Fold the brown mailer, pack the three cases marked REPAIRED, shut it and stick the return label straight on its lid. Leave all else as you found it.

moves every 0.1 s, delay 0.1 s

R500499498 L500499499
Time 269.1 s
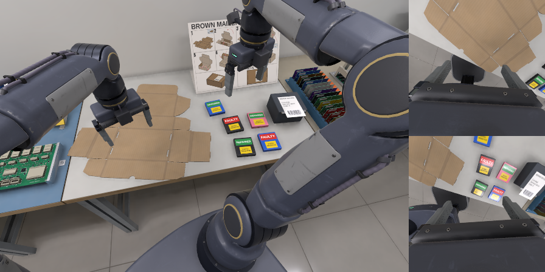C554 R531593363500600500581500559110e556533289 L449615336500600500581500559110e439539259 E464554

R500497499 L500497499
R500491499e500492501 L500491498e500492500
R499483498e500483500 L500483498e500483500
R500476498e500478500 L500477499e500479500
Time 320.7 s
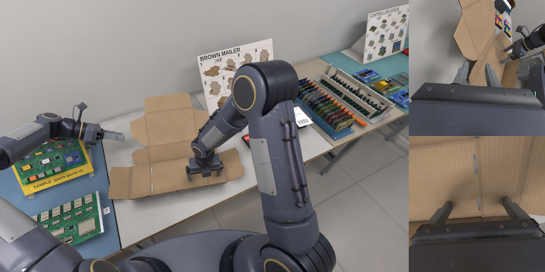C552 R502685340500600500598500519110e529556320 L422653367582552521550449430035e383585286 E490552

L502499500
hold
hold
L500502500492494497464
L500504500484488494500
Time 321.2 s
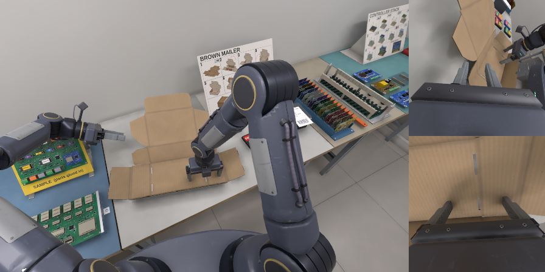C552 R502685340500600500598500519110e529556320 L423653367582552521550449430035e383585286 E490552

L500505500480484491500
L500505500478483490500
L499507499476482490500
L499507499474480489500
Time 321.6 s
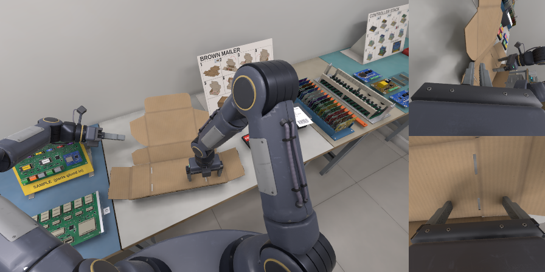C552 R502685340500600500598500519110e529556320 L422655367584549525555427459003e383586286 E490552

L498507500472479489500
L498508500472478488500
L499508500471477488500
L498508500470478488500
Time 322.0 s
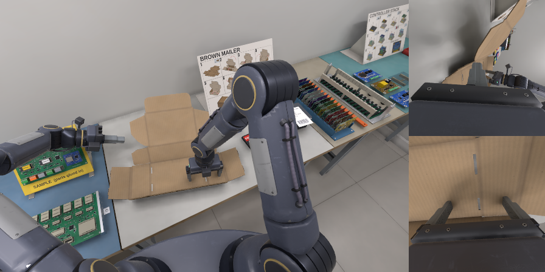C552 R502685340500600500598500519110e529556320 L421658367583545532545411510000e383585286 E490552

L498509500469477487500
L498509500470477487500
L498509500469476487500
L498509500469477487500
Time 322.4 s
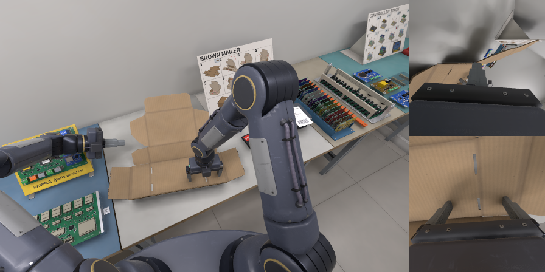C552 R502685340500600500598500519110e529556320 L420662367580546539515422560000e384583287 E490552

L499510500470477487500
L500510500471478488500
L500511500472479489500
L502511501474480490500
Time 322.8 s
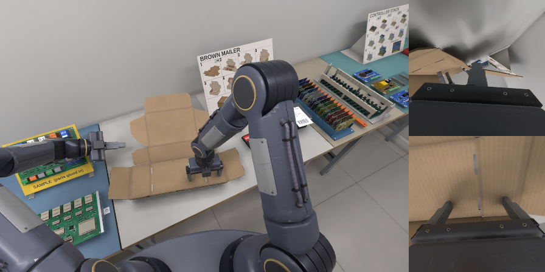C552 R502685340500600500598500519110e529556320 L419667367574550544476457587000e387580289 E490552

L506514503475481490500
L512516505478483491500
L521520509487490495500
L528522507495498498500
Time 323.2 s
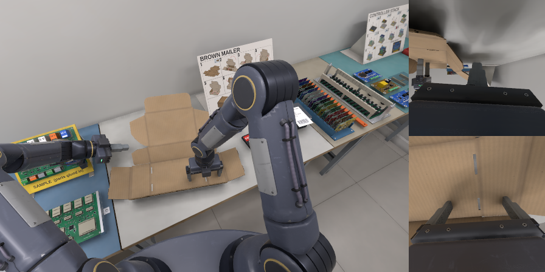C552 R502685340500600500598500519110e529556320 L421673369570555545448496586000e391580294 E490552

L522516485500508500500
L512507461501515500500
L506497460500512500500
L506490471
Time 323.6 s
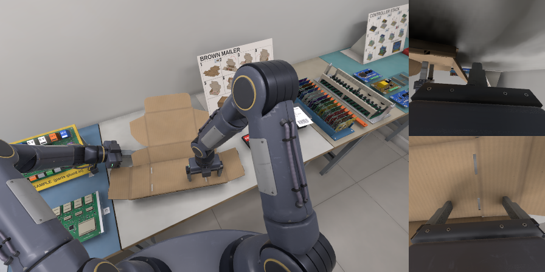C552 R502685340500600500598500519110e529555320 L430680362574556537456500590000e392583296 E490552

L511486478500502499500
L518484482501501498500
L525484489502498497500
L531487496502495496500
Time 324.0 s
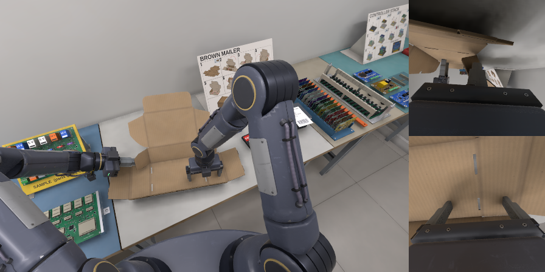C552 R502685340500600500598500519110e529556320 L435675352577555533460500592000e391576291 E490552

L534495502502493496500
L534503508502491497500
L529510511501490498500
L522513512500490498500
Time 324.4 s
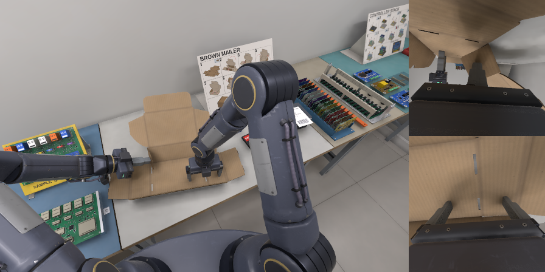C552 R502685340500600500598500519110e529556320 L448672353575550543451499587000e389576289 E490552

L514512511500492499500
L510510510501494499500
L506507507501496499500e496513502
L501502503
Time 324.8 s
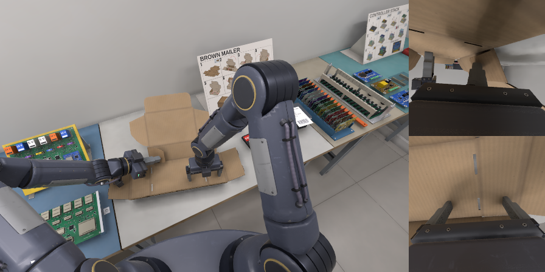C552 R502685340500600500598500519110e529556320 L455677357571548552440500580000e386586291 E490552

L496494494500503501500
L490487486499508502500
L481484484499511502500
L474485487499512502500
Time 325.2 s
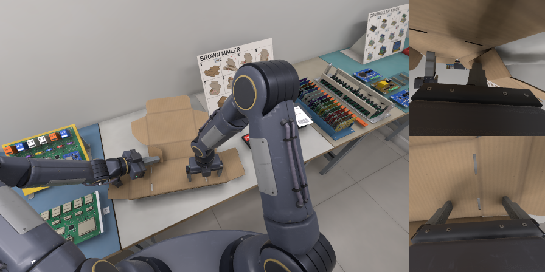C552 R502685340500600500598500519110e529555320 L453675355572548550444500583000e388581290 E490552

L468491492498511502500
L468498497498510503500
L480500499499506502500
L493500500499503501500
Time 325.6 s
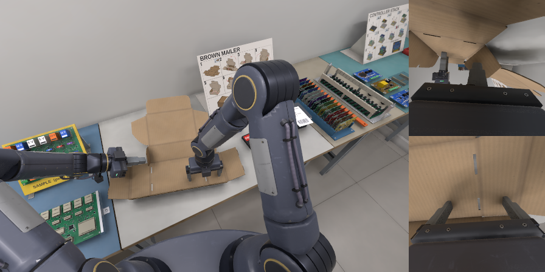C552 R502685340500600500598500519110e529555320 L441671351578552536458500591000e391573290 E490552

hold
hold
hold
L501500500
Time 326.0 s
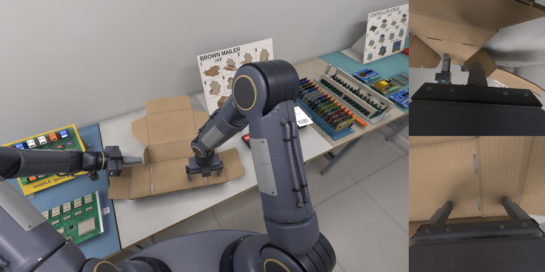C552 R502685340500600500598500519110e529555320 L439671351578553534460500592000e392573290 E490552

L500500496
L493499480499502503500
L486498463498504506500
L481497451498506507500
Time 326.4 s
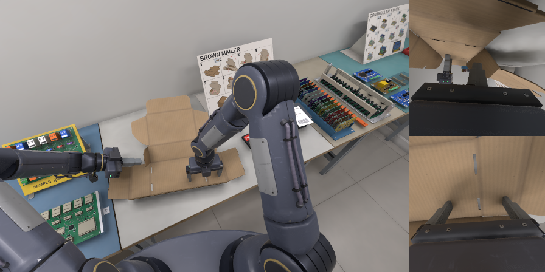C552 R502685340500600500598500519110e529555320 L437671348577554533461500592000e392572288 E490552

L480498444497507508500
L486499439496508510500
L495501435496509511500
L509506440497509510500
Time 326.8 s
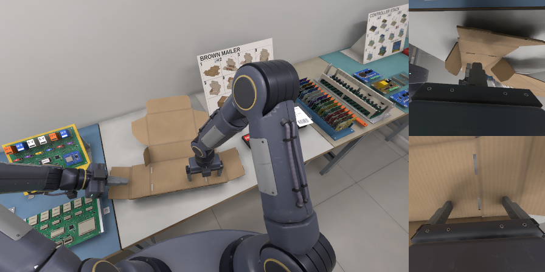C552 R502685340500600500598500519110e529555320 L430670324573565523470500595000e393561278 E490552

L520512450497508509500
L529519474498505506500
L530521498
L515514518
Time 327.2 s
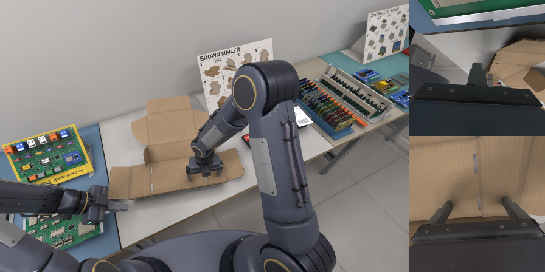C552 R502685341500600500598500519110e529555320 L437675304566574514480500598000e395557274 E490552

L499504530
L493496531
L496492528
L503490526
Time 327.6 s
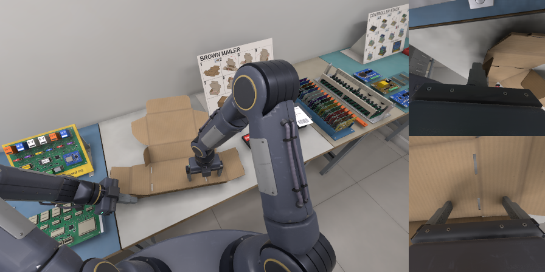C552 R502685340500600500598500519110e529555320 L439678314566574513481500598000e396561281 E490552

L510490526
L519490525
L525492519
L529496512
